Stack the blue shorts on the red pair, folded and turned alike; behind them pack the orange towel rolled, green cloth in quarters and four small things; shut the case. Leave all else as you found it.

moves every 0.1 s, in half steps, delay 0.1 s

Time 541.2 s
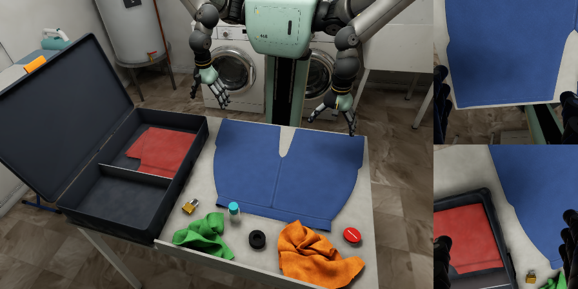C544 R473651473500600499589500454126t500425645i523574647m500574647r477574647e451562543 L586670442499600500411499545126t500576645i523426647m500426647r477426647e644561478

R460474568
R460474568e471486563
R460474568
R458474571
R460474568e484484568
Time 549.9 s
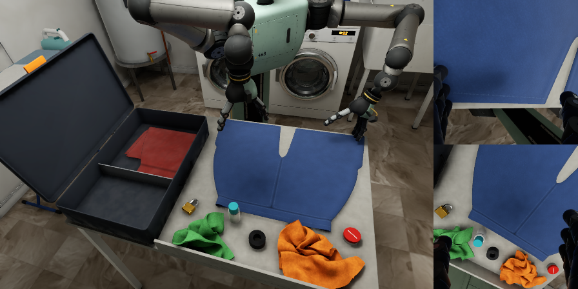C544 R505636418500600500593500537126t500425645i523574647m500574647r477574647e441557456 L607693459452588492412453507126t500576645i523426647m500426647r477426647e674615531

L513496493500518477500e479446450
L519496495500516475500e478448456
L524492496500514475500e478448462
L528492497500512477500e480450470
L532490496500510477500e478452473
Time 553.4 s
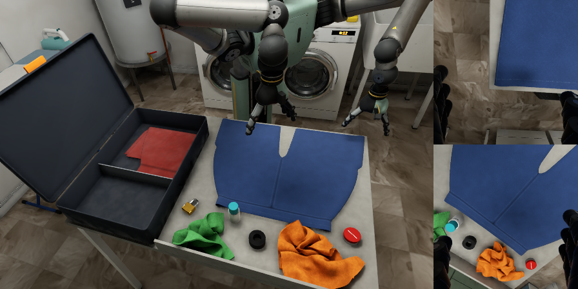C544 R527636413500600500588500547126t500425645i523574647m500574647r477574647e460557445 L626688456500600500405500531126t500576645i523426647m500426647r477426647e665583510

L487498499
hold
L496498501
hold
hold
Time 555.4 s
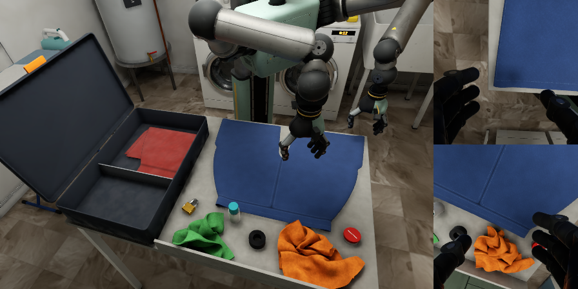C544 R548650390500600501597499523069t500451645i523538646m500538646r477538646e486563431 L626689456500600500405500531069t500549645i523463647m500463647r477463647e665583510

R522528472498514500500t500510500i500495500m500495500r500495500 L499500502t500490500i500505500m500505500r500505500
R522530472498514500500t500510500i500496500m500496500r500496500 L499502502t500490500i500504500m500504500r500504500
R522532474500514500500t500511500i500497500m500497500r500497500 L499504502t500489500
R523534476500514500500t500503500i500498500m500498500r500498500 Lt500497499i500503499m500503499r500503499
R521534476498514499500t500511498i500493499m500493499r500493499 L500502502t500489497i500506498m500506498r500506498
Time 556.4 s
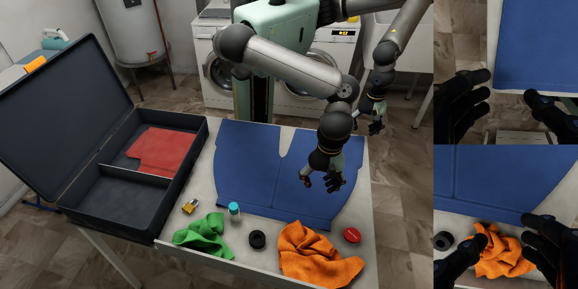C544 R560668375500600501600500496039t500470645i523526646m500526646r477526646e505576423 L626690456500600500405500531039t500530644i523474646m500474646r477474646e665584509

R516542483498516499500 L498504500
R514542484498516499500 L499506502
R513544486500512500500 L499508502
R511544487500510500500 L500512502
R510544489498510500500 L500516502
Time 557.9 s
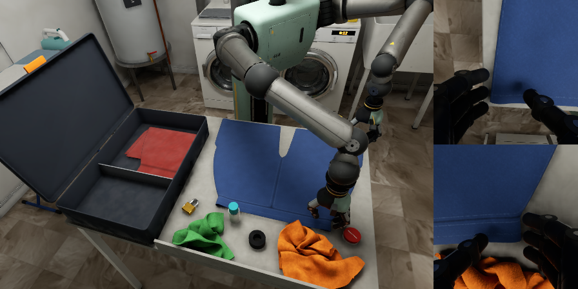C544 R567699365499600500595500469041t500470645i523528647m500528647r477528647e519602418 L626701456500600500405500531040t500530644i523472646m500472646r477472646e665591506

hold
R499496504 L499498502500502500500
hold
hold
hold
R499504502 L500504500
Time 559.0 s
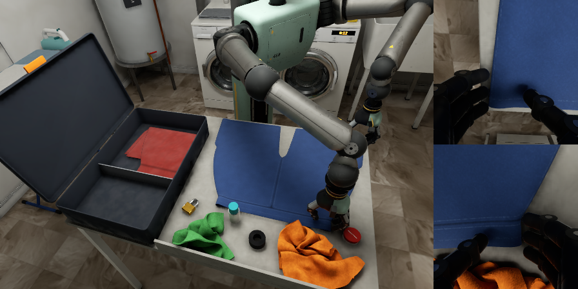C544 R567702365500600500595500469041t500470645i523528647m500528647r477528647e520604418 L626704456500600500405500531040t500530644i523472646m500472646r477472646e665592505

R501512504 L498510500
R499512504e508526500 L498510500
R499514502e510524499 L499512502
R498514500e513520501 L499510502
R500506502e513514503 L500506502
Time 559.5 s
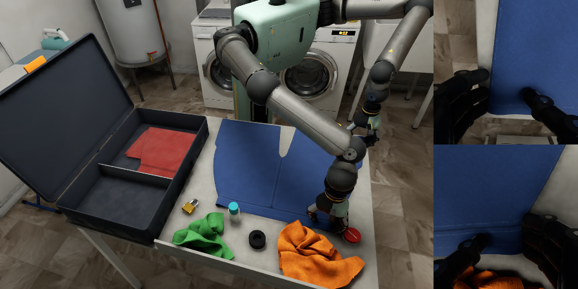C544 R568706365499600500595500469040t500470645i523528647m500528647r477528647e520608418 L625707456500600500405500531039t500529644i523472646m500472646r477472646e665594504

Re509512502
Lt500501501
R499506502
Rt500501501i500498500m500498500r500498500 L500506502t500500501i500501500m500502500r500502500
R497506503t500504500i500495500m500495500r500495500 L499506502t500497501i500505500m500505500r500505500
R495506503 L495506503t500496501
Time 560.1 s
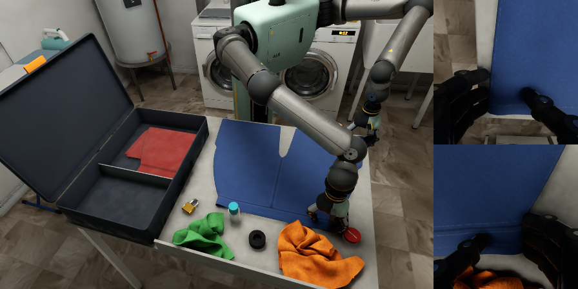C544 R568706365499600500595501469040t500470644i523528646m500528647r477528647e522609418 L626707456499600500405499531039t500529644i523472646m500472646r477472646e665595505

R493506504t500504500i500495500m500495500r500495500 L495506503m500505500r500505500
R493504504t500504500i500495500m500495500r500495500 L495506503t500496500i500505500m500505500r500505500
R493504504t500504501i500495500m500495500r500495500 L495506503t500496500m500505500r500505500
R493504504t500503501i500495500m500495500r500495500 L495506503i500504500m500505500r500505500
R493504504t500503501i500495500m500495500r500495500 L495504503t500497501i500505500m500505500r500505500
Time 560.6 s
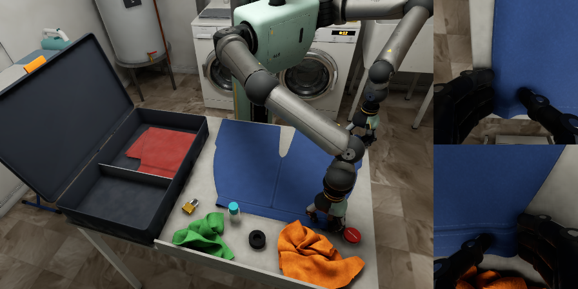C544 R566706366499600500595501469028t500475644i523522647m500521647r477521647e519608418 L624707456499600500405499531026t500524644i523479646m500480647r477480647e665595504

R493504504t500504501i500495500m500495500r500495500 L495504503t500497501m500505500r500505500
R493504504t500504501i500494500m500495500r500495500 L495504503t500497501i500505500m500505500r500505500
R493504504t500504501i500494500m500495500r500495500 L495504503t500497501i500505500m500505500r500505500
R493504504t500504500i500494499m500495500r500495500 L495504503t500497501i500505500m500505500r500505500
R493504504t500505500i500494499m500495500r500495500 L495504503t500497501i500505500m500505500r500505500
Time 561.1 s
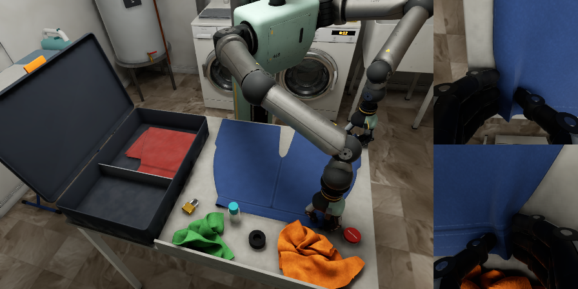C544 R565706366499600500595501469016t500481645i523515647m500514647r477514647e517607417 L623707457500600500405499531015t500519644i523485647m500486647r477486647e664595504

R491504504t500505500i500494499m500494500r500494500 L493504504t500497501i500505500m500506500r500505500
R491504504i500494500m500494500r500494500 Lt500496501i500505500m500506500r500505500
Rt500504501i500494500m500493500r500494500 L497506505t500496501i500505500m500506500r500505500
Rt500504500i500494499m500493499r500494499 Lt500496501i500506500m500507500r500505500
Rt500504500i500493499m500492499r500494499 Lt500495500i500506500m500508499r500506500
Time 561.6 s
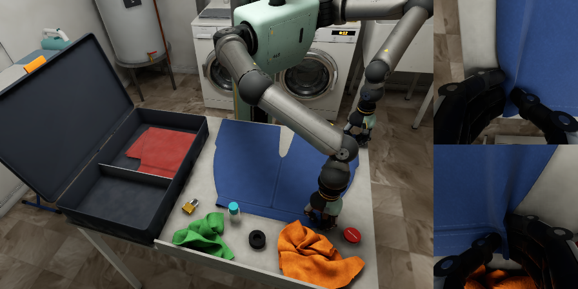C544 R563706367499600500595500469005t500486645i523510648m500509648r477507647e515607417 L621706457500600500405500531004t500514645i523491647m500491648r477493647e664595503

Rt500499500i500493499m500492498r500494499 Lt500501500i500506500r500506500
Ri500493499m500496498r500496500 L499508502500500500500t500498499i500504499m500505498r500502499
Rt500505498i500496498m500493497r500498499 Lt500488495i500506497m500510495r500505497
Rt500516494i500491496m500489495r500494497 Lt500478490i500510495m500515493r500509495
Rt500525488i500487493m500484493r500490494 Lt500472485i500513493m500519491r500512493
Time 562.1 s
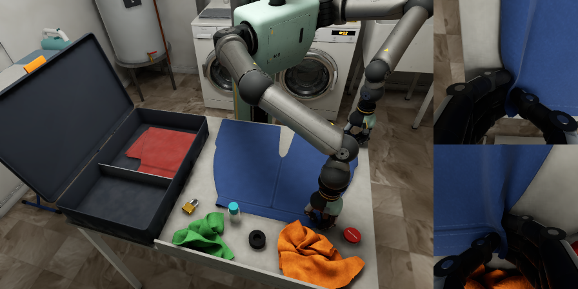C544 R564706366500600500595500469003t500485645i523505648m500506648r477501647e515607417 L621706457500600500405500531002t500513645i523497647m500493648r477499646e664595504

Rt500527486i500486493m500483492r500489494
hold
Rm500481491r500496498 Li500506497r500505498
hold
hold
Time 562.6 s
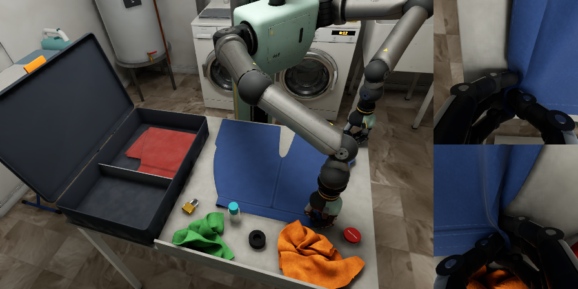C544 R563706367499600500595500469000t500490644i523500645m500508648r477490640e515607417 L621706457500600500405500531001t500510644i523504643m500492648r477507642e664595503

Lr500504498
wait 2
L501504504
R497494503 L495484505
R493484506 L487462507
R489478507 L481448507
R487476507 L478444510e490462502
R489476507 L475444508
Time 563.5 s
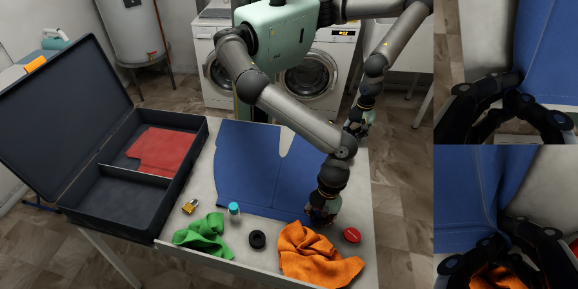C544 R563704367499600500595501469000t500491644i523499644m500509648r477490640e512605416 L619700457500600500405500531000t500509644i523505643m500491649r477507642e664591504

R491480504 L473446509
R491484504i500492496 L473450509
R491484504 L473452507
R489482507m500478491 L471454509
R489482507 L466452513m500522490
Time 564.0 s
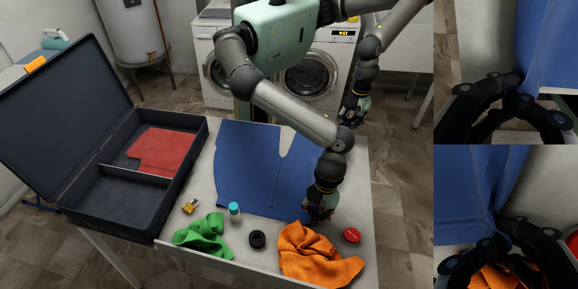C544 R560699368500600500595500469000t500491644i523497644m500509649r477490640e508601416 L612686459500600500405500531000t500508644i523506643m500491649r477508642e661582505

R489484507500500498500m500478490 L464452513
R491484506499500494500r500499500 L464456513
R491484506499500494500 L462458512
R489486507499500494500 L460460512
R489486507 L460462514
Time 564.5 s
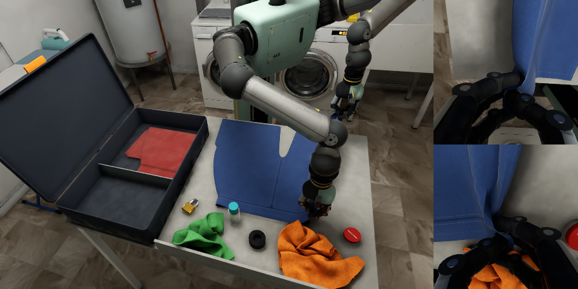C544 R558694369503600499595497469000t500493643i523497644m500510649r477489640e502599416 L602674462500600500405500531000t500508644i523506643m500491649r477508642e657575505

R491486506499500496500 L458464515
R491486506499500494500 L456464515500500500500
R489488507499500494500 L455468516
R489488507499500494500 L453470518
R491490506 L457472517
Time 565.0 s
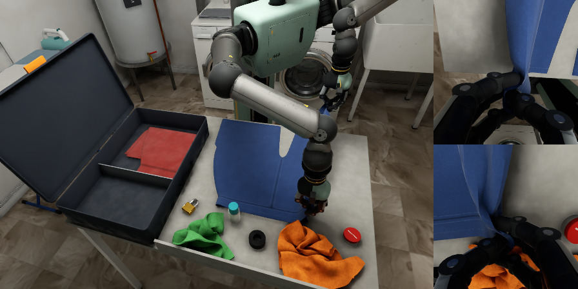C544 R555691370507600497595492469000t500493643i523496643m500510649r477489640e494597416 L591664465500600500405500531000t500508644i523506643m500491649r477508642e650569503

R495494505500500498500 L474482511
hold
R502498501
hold
L501498504
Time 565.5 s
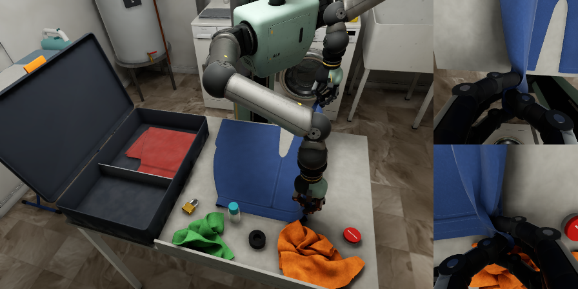C544 R554690371509600497595490469000t500493643i523496643m500510649r477489640e491597416 L585661467500600500405500531000t500508644i523506643m500491649r477508642e647566502

hold
hold
hold
hold
B499499500
B494494500
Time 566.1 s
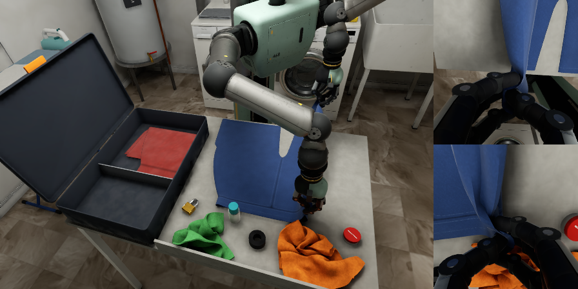C544 R554690371509600497595490469000t500493643i523496643m500510649r477489640e491597416 L585661467500600500405500531000t500508644i523506643m500491649r477508642e647566502

B485486500
B475477501
B466469501
B460463500
B457459500
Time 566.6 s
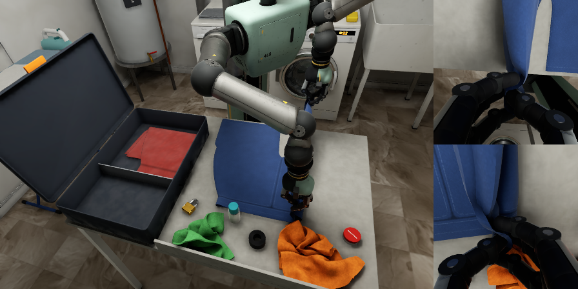C544 R542690375509600497595491469000t500493643i523496643m500510649r477489640e478597420 L573661472499600500405499531000t500508644i523506643m500491649r477508642e634566507

B455456501
B454457501
B456459500
B459462500
B467468501
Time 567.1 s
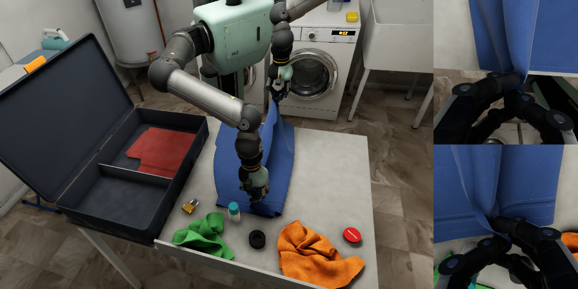C544 R510690385509600497595490469000t500493643i523496643m500510649r477489640e446597430 L540661481500600500405500531000t500508644i523506643m500491649r477508642e602567517

B473475500
B482483500
B492492500
hold
hold
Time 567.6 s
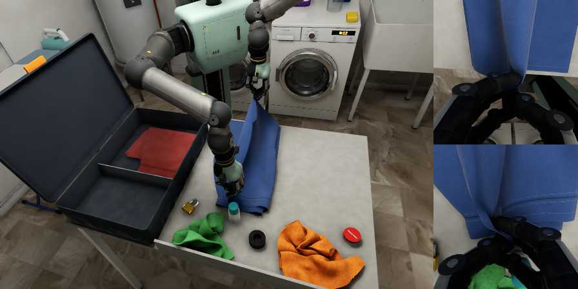C544 R493690390509600497595490469000t500493643i523496643m500510649r477489640e431597435 L523660487500600500405500531000t500508644i523506643m500491649r477508642e586567522

B500500500
hold
hold
hold
hold
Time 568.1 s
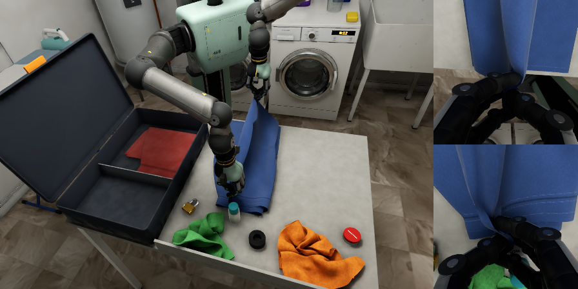C544 R494690390509600497595490469000t500493643i523496643m500510649r477489640e430597435 L524660487500600500405500531000t500508644i523506643m500491649r477508642e586566522

hold
hold
hold
hold
hold
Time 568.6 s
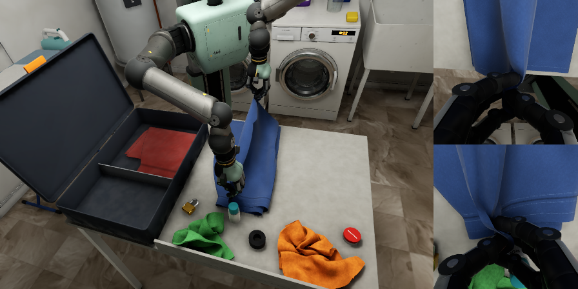C544 R494690390509600497595490469000t500493643i523496643m500510649r477489640e430597435 L524661487500600500405500531000t500508644i523506643m500491649r477508642e586567522

hold
hold
hold
hold
Le506518492
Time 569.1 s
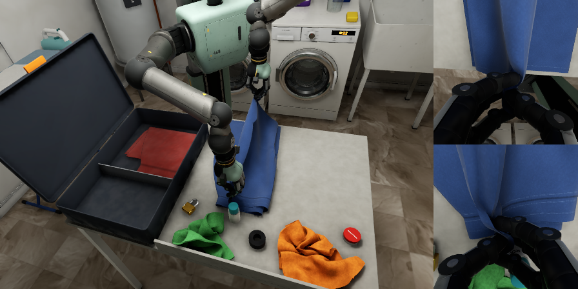C544 R494690390509600497595490469000t500493643i523496643m500510649r477489640e430597435 L524661487500600500405500531000t500508644i523506643m500491649r477508642e586567522

Le512534484
L500500502e512536484
R497502503499500494500 L489510507500500498500e494518483
R493506506497500488500 L472522513499500496500e470496481
R487508507494500485500 L463528518497500495500e466502474
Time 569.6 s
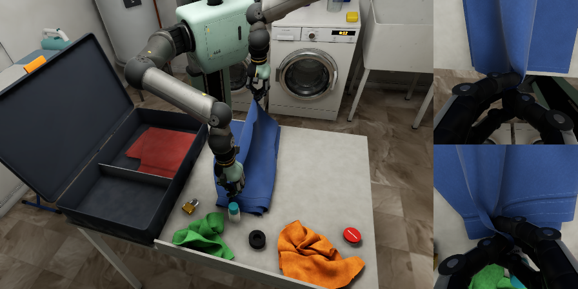C544 R494691390511599497595489469000t500493643i523496643m500510649r477489640e429597435 L523662487500600500405500531000t500508644i523506643m500491649r477508642e587572518

R487510505494500485500 L463530518497500495500e467516467
R489512505496500485500 L465532517499502494500
R493510506496500483500 L469534514499502496500
R493508506494500483500 L469534514497500497500
R493510506494500485500 L469534516497500497500
